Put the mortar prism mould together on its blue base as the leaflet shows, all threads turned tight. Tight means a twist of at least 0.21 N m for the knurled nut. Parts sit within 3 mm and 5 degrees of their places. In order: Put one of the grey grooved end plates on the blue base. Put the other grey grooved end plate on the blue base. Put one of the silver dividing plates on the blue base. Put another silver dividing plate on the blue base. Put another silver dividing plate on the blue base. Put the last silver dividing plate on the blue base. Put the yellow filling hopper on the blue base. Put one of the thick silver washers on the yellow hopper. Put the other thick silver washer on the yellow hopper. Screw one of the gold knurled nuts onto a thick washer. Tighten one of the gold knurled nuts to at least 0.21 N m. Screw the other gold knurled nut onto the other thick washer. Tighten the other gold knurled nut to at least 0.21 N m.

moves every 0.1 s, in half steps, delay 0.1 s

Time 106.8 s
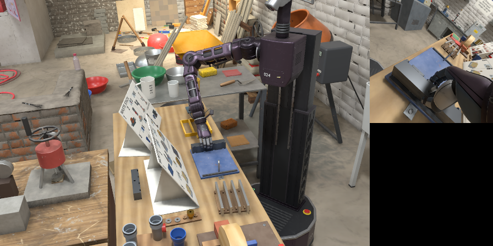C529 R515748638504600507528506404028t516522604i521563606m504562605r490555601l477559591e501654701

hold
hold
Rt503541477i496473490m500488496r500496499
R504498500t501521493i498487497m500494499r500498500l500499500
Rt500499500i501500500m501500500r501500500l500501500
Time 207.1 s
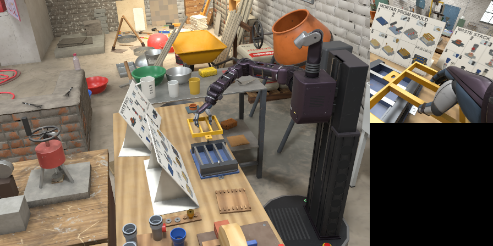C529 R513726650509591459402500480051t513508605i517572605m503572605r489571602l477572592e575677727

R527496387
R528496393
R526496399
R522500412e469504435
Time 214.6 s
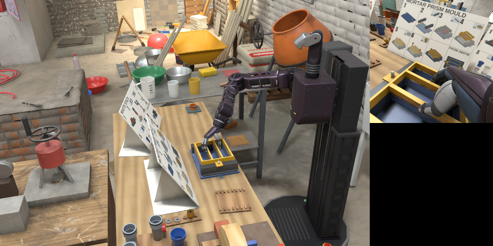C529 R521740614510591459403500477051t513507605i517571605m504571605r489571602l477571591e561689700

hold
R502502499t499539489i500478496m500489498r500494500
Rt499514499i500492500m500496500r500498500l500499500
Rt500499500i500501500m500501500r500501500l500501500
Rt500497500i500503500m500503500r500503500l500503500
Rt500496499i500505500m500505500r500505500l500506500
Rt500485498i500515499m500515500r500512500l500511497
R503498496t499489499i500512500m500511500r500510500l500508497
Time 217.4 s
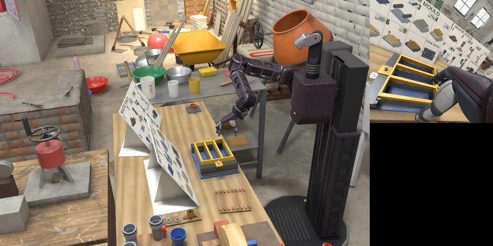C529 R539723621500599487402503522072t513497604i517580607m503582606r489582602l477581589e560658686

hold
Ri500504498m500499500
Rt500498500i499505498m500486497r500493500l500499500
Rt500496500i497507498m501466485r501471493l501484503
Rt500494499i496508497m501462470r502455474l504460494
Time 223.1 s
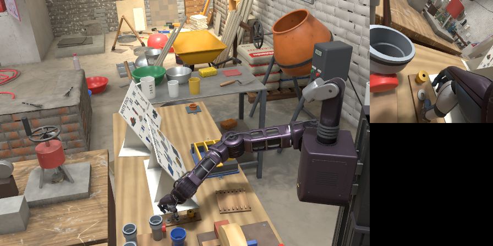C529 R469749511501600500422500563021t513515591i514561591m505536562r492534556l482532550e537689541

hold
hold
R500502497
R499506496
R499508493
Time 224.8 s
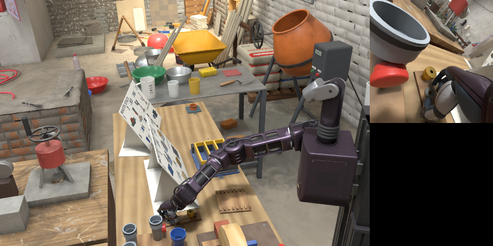C529 R469756510500600500422500563020t514516590i514562591m506536563r492534556l482533550e538695539

R501510499
R501510499
R501498499
hold
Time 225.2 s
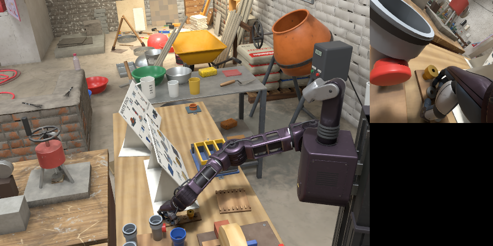C529 R469757510500600500422500563020t514516590i514562591m506536563r492534556l482533550e538696538

R501498499
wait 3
Rt500501500i500499500
Rt500505500i500495500
hold
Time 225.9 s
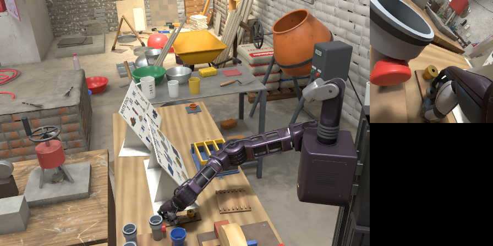C529 R469757510500600500422500563020t514517590i514562591m506536563r492534556l482533550e538696538

Ri500495500
Rt500502500i500495500
Ri500495500
Rt500502500i500495500
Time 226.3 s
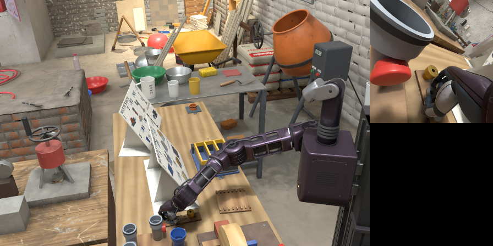C529 R469757510500600500422500563012t514521590i514556591m506536563r492534556l482533550e538696538

R501500499t500499500i500499500
R501502499t500502499i500498499m500500498r500500498l500500498
Rt501504498i501496497m500500497l501500498
R501504499i501497498r500500497l501500498
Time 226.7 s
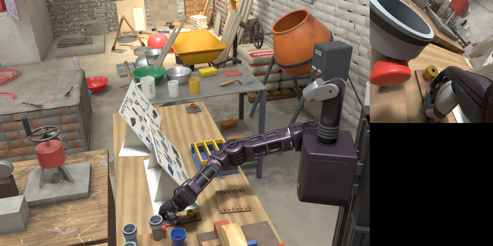C529 R469757510500600500422500563011t514521590i515554592m506536562r492534555l482533550e538696538

Rt501505498i501495498m500500497l501500498
R501504499t500504499m500500497r500500498
Rr500500498l500500498
Rm500500497r500500498l500500498
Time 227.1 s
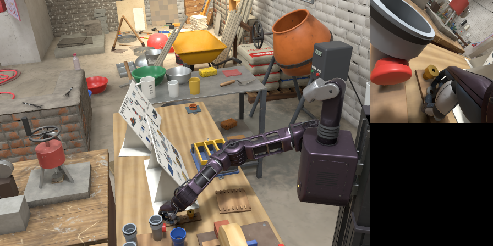C529 R469757510500600500422500563010t515523590i515554591m506536558r492534552l483533547e538696538

hold
Rm500500497r500500498l500500498
hold
hold
R501494499m500501499r500501498l500501499
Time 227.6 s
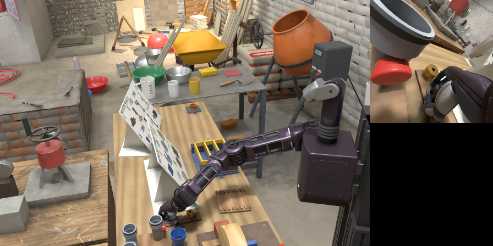C529 R469757510500600500422500563010t515523590i515554591m506536554r492534549l482533544e538696538

R501488499
R501484499
R501484499
R501488499
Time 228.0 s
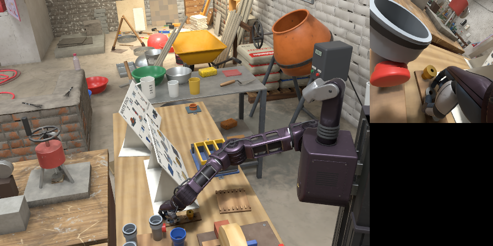C529 R469755510500600500422500563010t515523591i515554591m506537553r492535548l482534543e538695539

Ri501494498r499501499l500501499
hold
hold
R501498499
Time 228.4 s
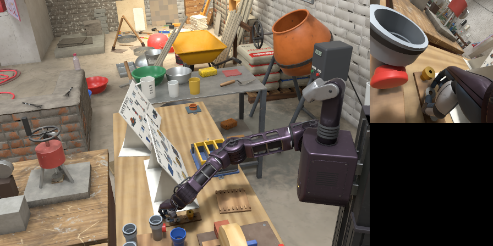C529 R469754510500600500422500563010t515523591i515554592m506537553r491535547l482535543e538694539

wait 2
R504478496
R509456489
R526436481500500503500e491442517
R546428476e491406519
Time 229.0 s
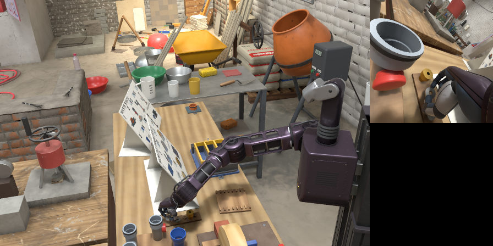C529 R469750509500600500422500563010t515523591i515554592m506537553r491536547l482535543e537692540

R569428480500494500500
R585434489500488497500e508390544
R599450507499478496500e516392553
R605464523499472496500e529386558
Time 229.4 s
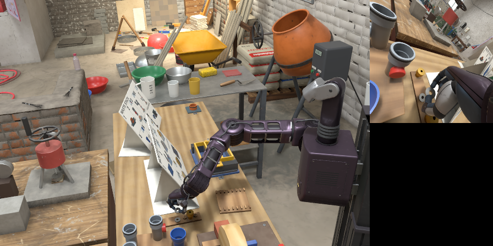C529 R481737505499600500419499559010t515523591i515554592m506537553r491536547l482535543e537673546

R609474533496468496500e536398557
R607478540496468496500e541418562
R601480551497468494500e546444580
R589484567499468496500e554466597
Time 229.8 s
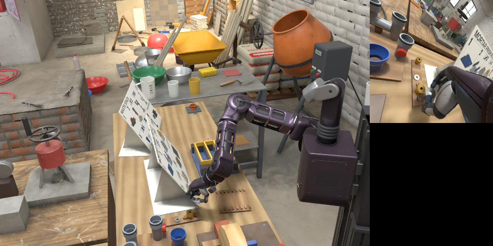C529 R502731511500600498409501542010t515523591i515554592m506537553r491536547l482535543e543653558

R570488585499470496500e563490616
R553492598497474497500
R534496605497478497500e589522625
R521500608499482499500e599536618
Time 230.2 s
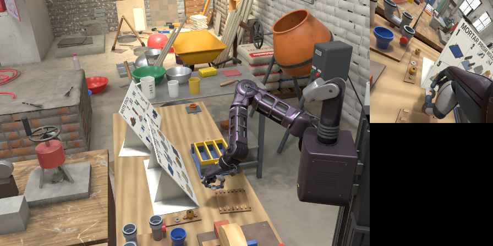C529 R517728527503600497403503522010t515523591i515554592m506537553r491536547l482535543e556650580

R508502609500486497500e602550607
R503502612500488497500e605552590
R497502612500488497500e603558576
R497502612500488500500e600544558
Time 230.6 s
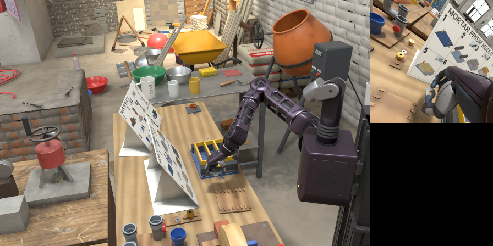C529 R519728552505600496401505510010t515523591i515554592m506537553r491536547l482535543e581661605

R497504612500488500500e586538540
R499504610500488500500e581534531
R499502610501486499500
R499502610501486499500
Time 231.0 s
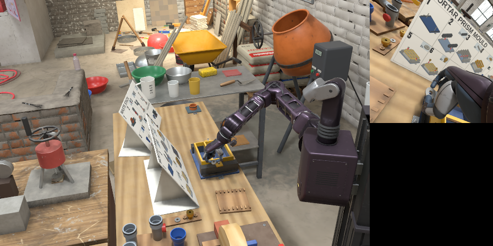C529 R519729572505600495400505503010t515523591i515554592m506537553r491536547l482535543e594667611

R496502610500488500500
R496504610500488500500
R496504610501488501500
R497502612501486499500
